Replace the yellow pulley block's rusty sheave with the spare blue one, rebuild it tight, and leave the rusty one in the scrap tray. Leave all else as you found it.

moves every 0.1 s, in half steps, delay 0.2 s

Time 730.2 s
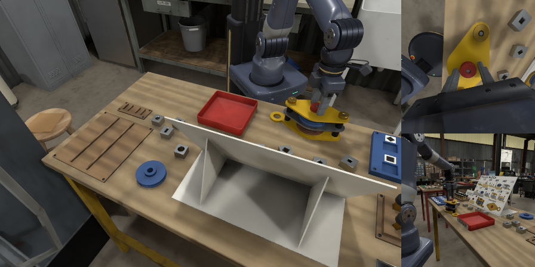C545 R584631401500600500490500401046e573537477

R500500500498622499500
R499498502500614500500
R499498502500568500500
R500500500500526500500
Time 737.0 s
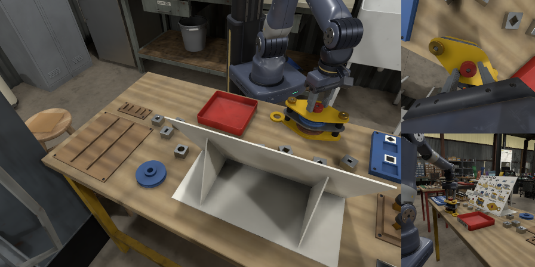C545 R584631401500600500406500465046e573537477

R500500500502380501460
R500500500502378501500
R500500500500378500500
R500498500500378500500
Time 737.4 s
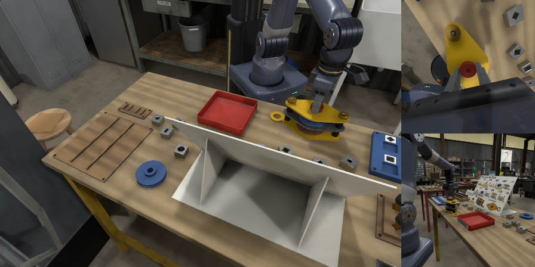C545 R584631401500600500451500413037e573537477

R500498500500380500500
R500500500500380500500
R500500500502380501500
R500500500502380501500
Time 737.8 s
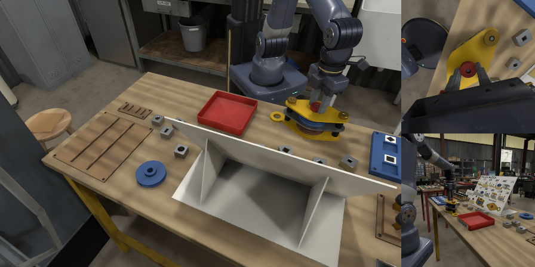C545 R584631401500600500549500413036e572537477

R500498500502378501500
R500498500500380500500
R500498500499380502500
R500498500501380503500
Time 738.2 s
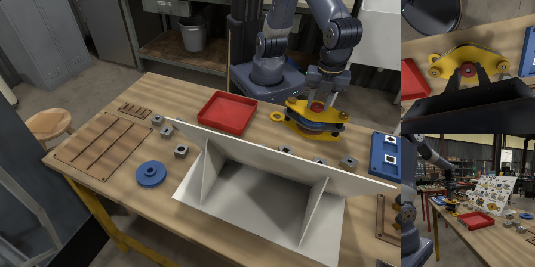C545 R584631401500600500596500473036e572537477

R500498500501378503500
R500500500501380503500
R500500500499378502500
R500500500499380502500
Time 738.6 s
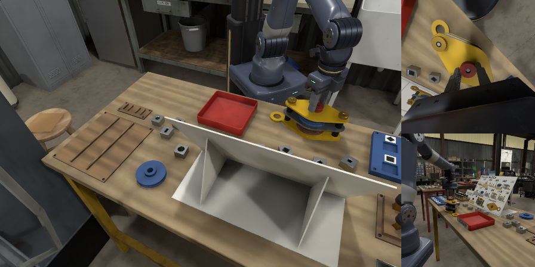C545 R584631401500600500575500567036e572537477

R500500500499380502500
R500500500499380502500
R500500500499378502500
R500500500499378502500
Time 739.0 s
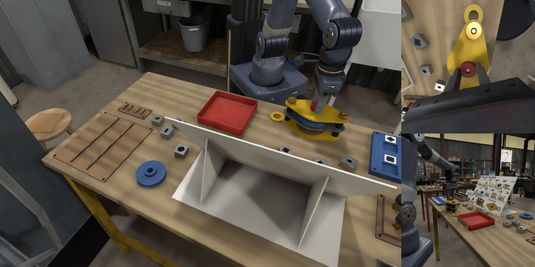C545 R584631401501600500506500600036e572537477

R500500500499378502500
R502500501499378502500
R502500501499380502500
R500500500500390500500
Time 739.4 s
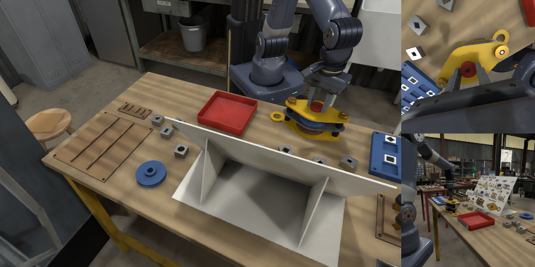C545 R584630401500600500425500566036e572537477

R500500500502430501500
hold
R500500500500496500500
hold
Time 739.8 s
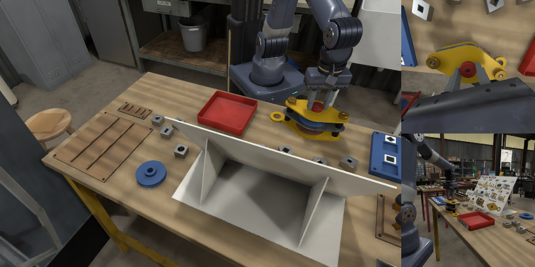C545 R584630401500600500400500507036e572537477

hold
R500500500500550500515
R500500500500600500510
R500500500500620500500
R499498502500620500500
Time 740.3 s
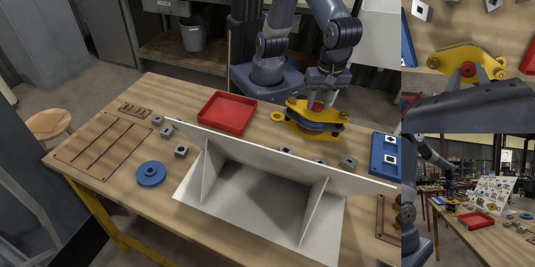C545 R584630401500600500402500520039e572537477

R499498502498620499500
R499498502498620499500
R499500502500620500500
R500500500501620498500
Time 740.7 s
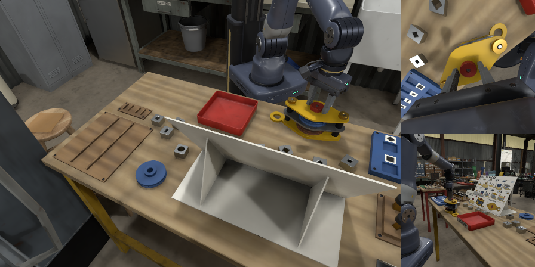C545 R584630401500600500465500594046e573537478

R500500500498620499500
R499500502498620499500
R499498502498620499500
R499498502501622498500
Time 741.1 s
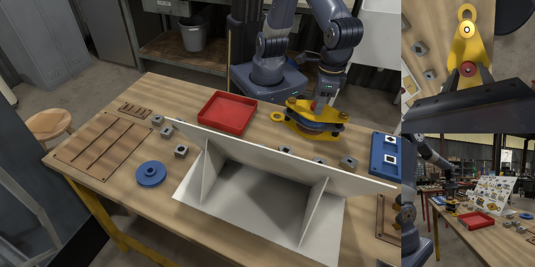C545 R584631401500600500542500591046e573537477

R500500500501620498500
R498500499498622499500
R499498502498620499500
R499498502498620499500
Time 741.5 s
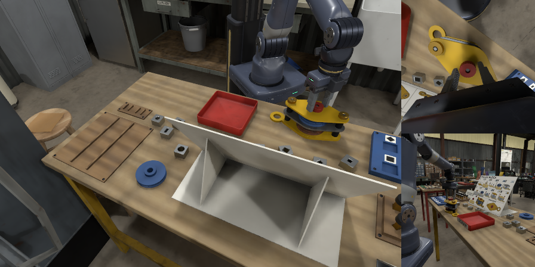C545 R584631401500600500599500512046e573537477

R500500500500620500500
R500500500501622498500
R499500502498620499500
R499500502498622499500
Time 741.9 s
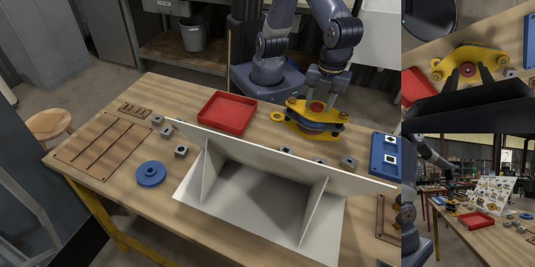C545 R584630401500600500572501430046e573537477

R500498500498620499500
R498498499498620499500
R499500502498622499500
R499500502498620499500
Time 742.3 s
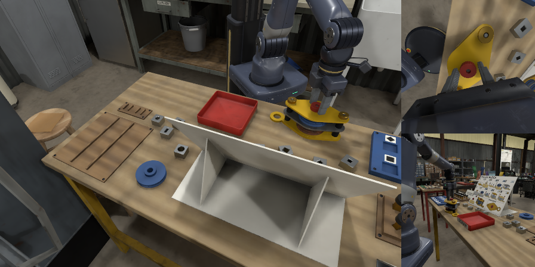C545 R584630401500600500501500400046e573537477

R499500502501620498500
R500498500501610498500
R500498500500572500500
hold
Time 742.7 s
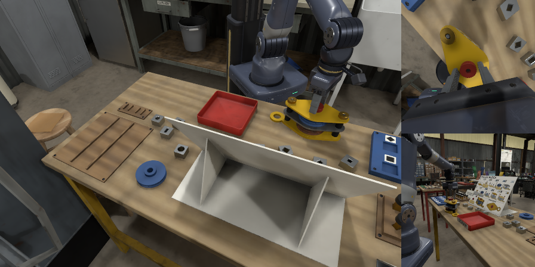C545 R584631401500600500422500437046e573537477

R499500502
hold
hold
hold
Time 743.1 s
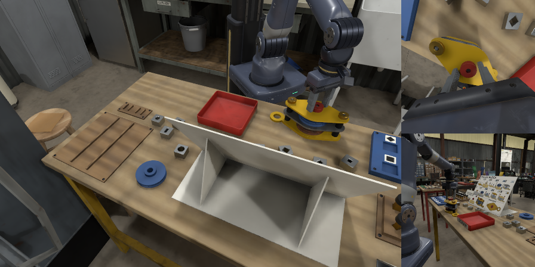C545 R584630401500600500407500464046e573537477

hold
R499498502
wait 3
R499500502500452500460
R499500502500400500460
R500498500500380500460
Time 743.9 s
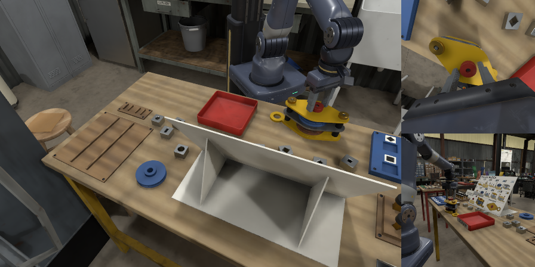C545 R584630401500600500408500461046e573537477

R500498500500380500462
R500498500500380500500
R500498500502380501500
R500498500502380501500
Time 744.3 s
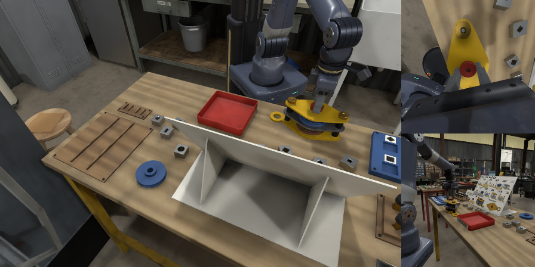C545 R584630401500600500472500404037e572537478

R500498500502380501500
R501498503502380501500
R501498503502378501500
R501498503501380503500
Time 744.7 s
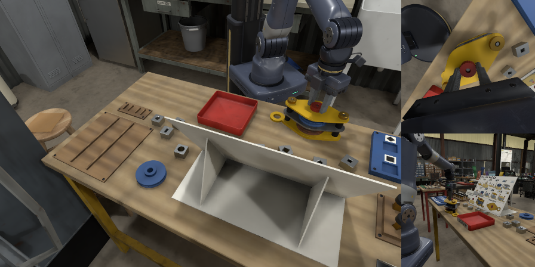C545 R584630401500600500558500418037e572537477

R499498502501380503500
R499498502501378503500
R499498502501378503500
R499498502501378503500
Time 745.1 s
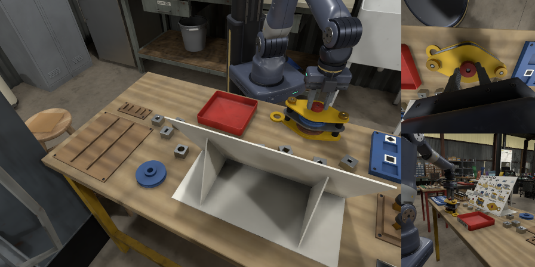C545 R584630401501600499600499505037e572537478

R499498502501378503500
R499498502499378504500
R499498502499380504500
R499498502498378503500
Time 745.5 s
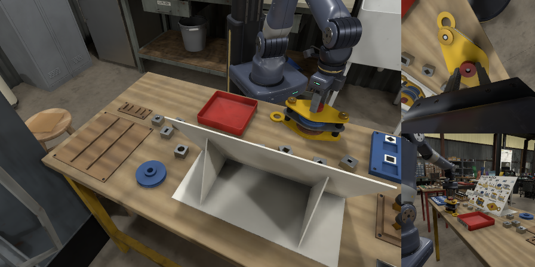C545 R584630401501600500567499574037e572537478

R499498502499380502500
R499498502499378502500
R497498501499378502500
R497498501499378502500
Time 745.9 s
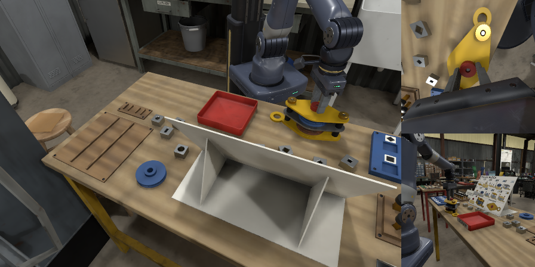C545 R584630401500600501483499599037e572537477

R497498501499380502500
R497498501499382502500
R500498500499388502500
R500498500499430502500
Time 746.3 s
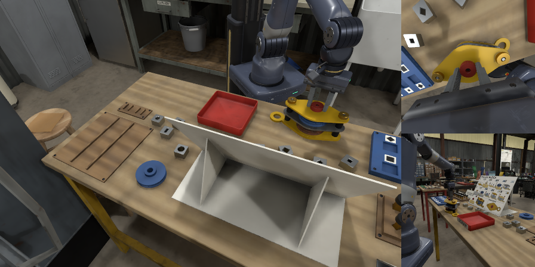C545 R584630401500600500412500548037e572537477

R500498500499472502500
hold
hold
R500498500500550500514
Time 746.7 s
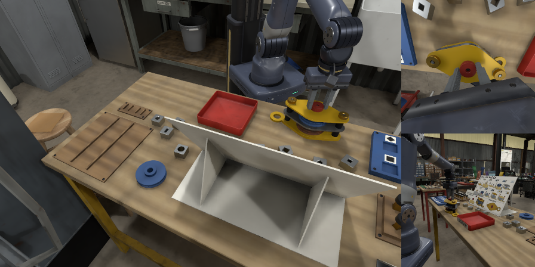C545 R584630401500600500400500507037e572537478

R500498500500600500509
R497500501499618502500
R499500502499620502500
R499500502498622499500
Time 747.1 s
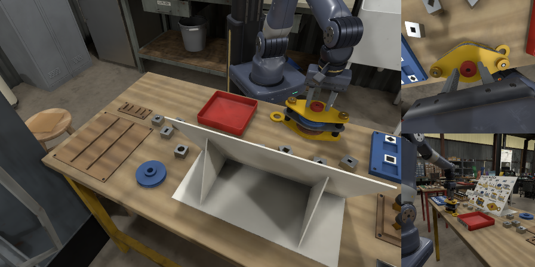C545 R584630401500600500414500551046e572537477

R499500502498622499500
R499500502498620499500
R500498500501620498500
R500498500501620498500
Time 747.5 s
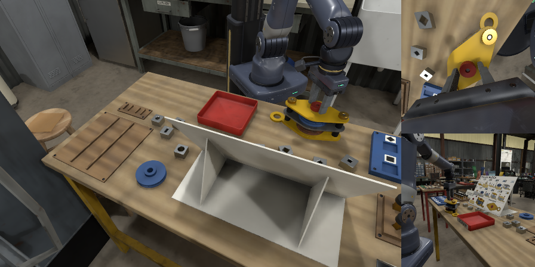C545 R584630401500600500487500599046e572537478

R498500499498622499500
R499500502498620499500
R499500502500620500500
R499500502501618498500
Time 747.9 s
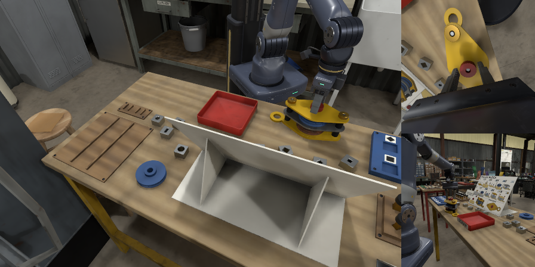C545 R584630401500600500578500563046e572537478

R500498500498622499500
R499498502498622499500
R499500502498622499500
R498500499499620497500
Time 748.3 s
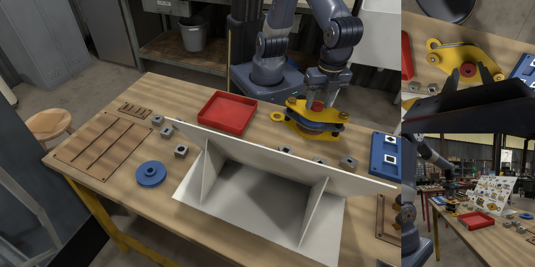C545 R584630401500600500599500490046e572537478

R500498500499620497500
R499498502500622500500
R499500502500620500500
R500500500498620499500
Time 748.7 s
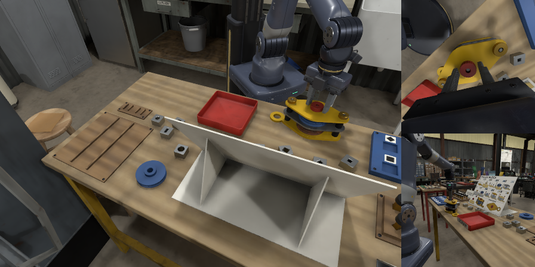C545 R584630401500600500554500416046e572537478

R500500500498612499500
R499498502500570500500
R499498502500524500500
hold
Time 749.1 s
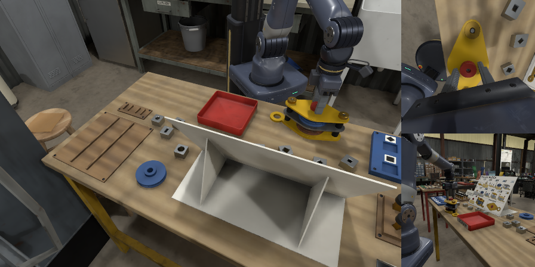C545 R584630401500600500474500403046e573537478

R500500500
R500500500500500500500
hold
R499500502500474500460
R499500502500426500460
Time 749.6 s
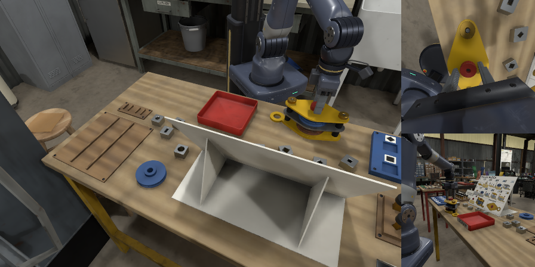C545 R584630401500600500470500405046e573537478

R499498502500392500460
R499498502502380501500
R499498502502380501500
R499498502502378501500
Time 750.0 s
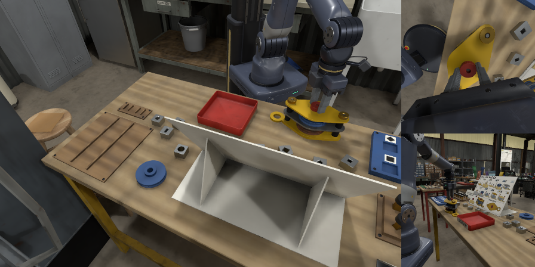C545 R584630401500600500537500407037e572537478

R499498502502380501500
R499498502501380503500
R499498502501378503500
R499498502501378503500
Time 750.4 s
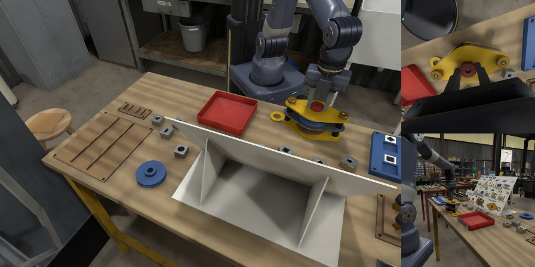C545 R584630401501600500592499461037e572537478

R499498502501380503500
R499498502501380503500
R499498502499378504500
R499498502499378504500
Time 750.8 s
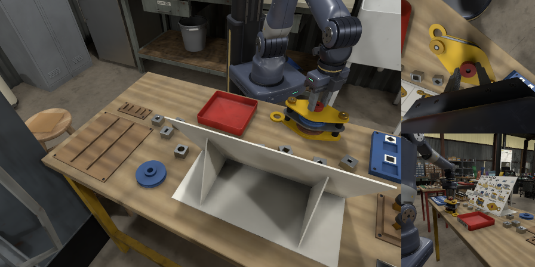C545 R584630401501600500588499548037e572537478

R499496502498380503500
R500496500499378502500
R500498500502380501500
R500498500502380501500
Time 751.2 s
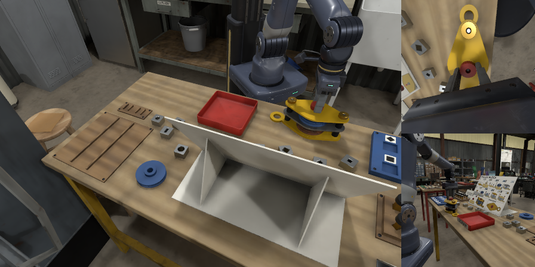C545 R584630401500600500516500599037e572537478

R499496502500380500500
R499496502500380500500
R499498502500382500500
R500498500500378500500
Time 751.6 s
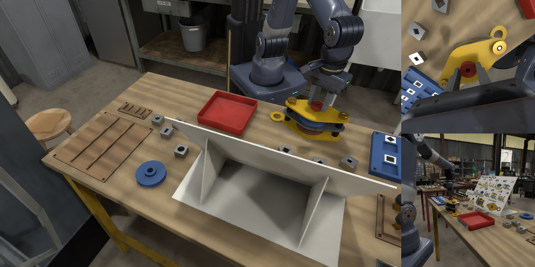C545 R584629401500600500433500574037e572537478

R500498500500406500500
R499498502500454500500
R499498502
hold
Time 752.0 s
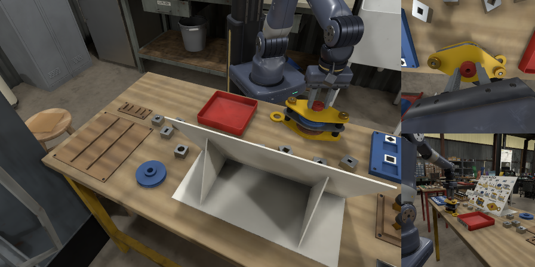C545 R584629401500600500400500509037e572537478

hold
R497478501500508500500
R493458500500520500500
R475450498500550500500
R451456494500580500500
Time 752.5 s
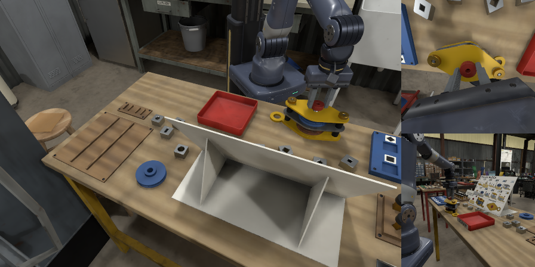C545 R584628401500600500400500509037e572536478

R429482492500598500500
R417508491500604500500
R414528489500606500500
R418536490499604502500
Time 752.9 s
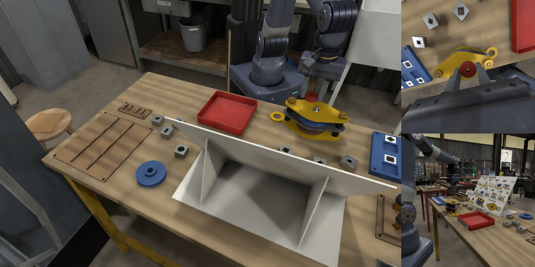C545 R574620400500600500418500558037e570536481

R420542491499604502500
R422544492499604502500
R429552492500604500500
R433560492498606499500
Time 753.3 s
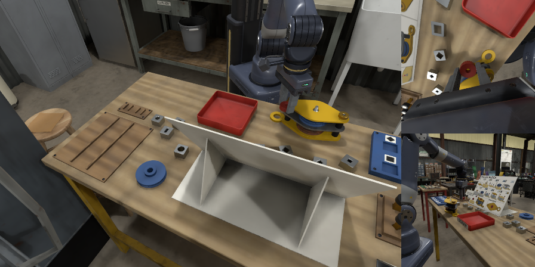C545 R554629397500600500494500600037e564538474

R448566495497602501500
R462568496499594502500
R481558497500564500500
R493546500500534500500
